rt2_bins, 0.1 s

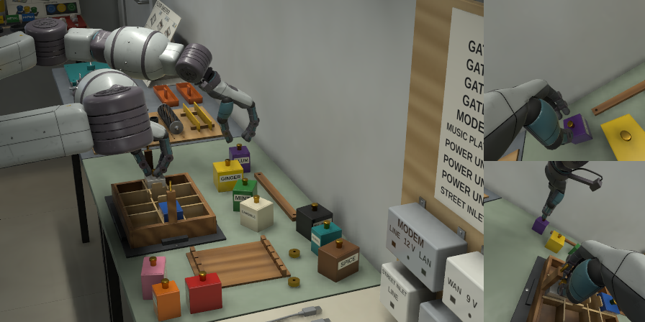R 680 90 948, 4 -5 -100, 97 -23 5, 5, tips 22 44 153, 33 73 154, 9 68 155. L 954 213 956, 0 1 -100, -100 -5 0, 31, tips 21 -32 153, 34 -84 155, 9 -84 155. Base. Camera 364 -1605 1708, 29 87 -40, 95 -32 -2

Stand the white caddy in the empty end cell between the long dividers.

0 128 128 128 128 128 128 255 129 129 128 128 128 128 128 128 128 128 128 128 128 128 128 187 128 128 128 128 128 128 128 128 128 128 128 128
